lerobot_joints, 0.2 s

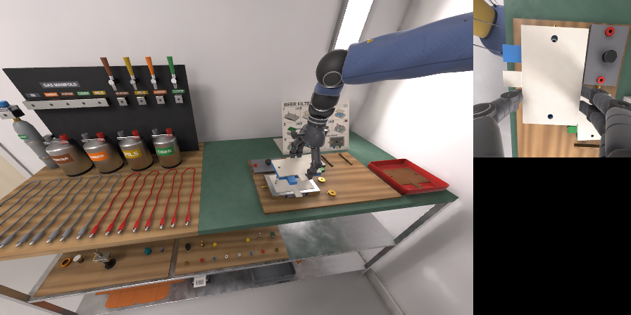R joints 125 24 -116 109 -68 27 146, 707 -51 135, -2 2 -100, 89 46 0, 98, tips 0 -63 177, 15 58 178, -15 58 178. Torso joints 589. Base. Camera 139 26 540, 76 28 -59, 35 -94 0
{"j1.pos": 125.2, "j2.pos": 23.7, "j3.pos": -116.4, "j4.pos": 108.8, "j5.pos": -68.1, "j6.pos": 27.4, "j7.pos": 145.5, "grip.pos": 64, "thumb_x.pos": 0.0, "thumb_y.pos": -62.5, "thumb_z.pos": 176.6, "index_x.pos": 15.2, "index_y.pos": 57.8, "index_z.pos": 178.3, "middle_x.pos": -15.2, "middle_y.pos": 58.0, "middle_z.pos": 178.0, "t1.pos": 588.8, "forward.pos": 0.0, "left.pos": 0.0, "turn_left.pos": 0.0}

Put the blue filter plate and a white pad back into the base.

{"j1.pos": 125.0, "j2.pos": 23.8, "j3.pos": -116.4, "j4.pos": 109.0, "j5.pos": -68.0, "j6.pos": 27.1, "j7.pos": 145.6, "grip.pos": 55, "thumb_x.pos": 0.0, "thumb_y.pos": -41.0, "thumb_z.pos": 175.6, "index_x.pos": 15.2, "index_y.pos": 39.2, "index_z.pos": 177.6, "middle_x.pos": -15.2, "middle_y.pos": 39.7, "middle_z.pos": 177.6, "t1.pos": 588.9, "forward.pos": 0.0, "left.pos": 0.0, "turn_left.pos": 0.0}
